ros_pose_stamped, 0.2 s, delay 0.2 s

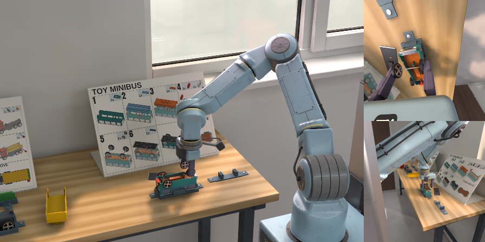R 288 -364 81, 0 0 -100, 1 100 0, 57. Camera 876 1131 1016, -32 -85 -43, -94 35 0
pose: {position: {x: 0.2881, y: -0.3642, z: 0.0809}, orientation: {x: 0.003, y: 1.000, z: -0.001, w: 0.002}}
gripper: {position: 0.0570}

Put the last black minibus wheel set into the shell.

pose: {position: {x: 0.2893, y: -0.3637, z: 0.0711}, orientation: {x: 0.006, y: 1.000, z: -0.001, w: 0.002}}
gripper: {position: 0.0522}
